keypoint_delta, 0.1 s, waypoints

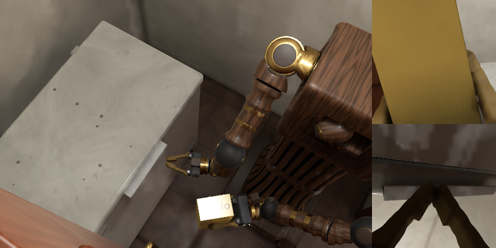R -76 1387 411, -99 2 11, -11 1 -99, 0. L 69 1160 183, -92 -37 -13, -13 0 99, 63. Camera 2186, -1 93 38, 100 1 0

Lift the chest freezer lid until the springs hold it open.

R480518513501494508499494499 L500497499500501497498501506
